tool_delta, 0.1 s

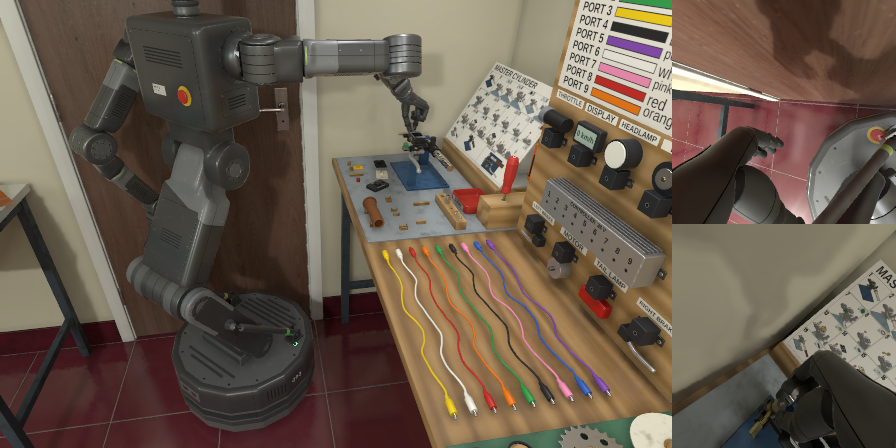R 258 526 1450, 1 100 1, 87 -1 50, 2, tips 8 35 124, 17 59 126, 7 44 65, -9 41 57, -22 41 52. L -603 953 1265, 38 83 -41, 71 -54 -45, 96, tips 15 12 123, 21 -106 124, 4 -106 125, -13 -107 122, -28 -104 102. Base. Camera 1484, 0 54 84, 100 0 0

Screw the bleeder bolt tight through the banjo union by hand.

R498499500500500500501t501499499i499501499m500500500r500500500l500500500 L500500500500500500500i500500500m500500500 B500500500
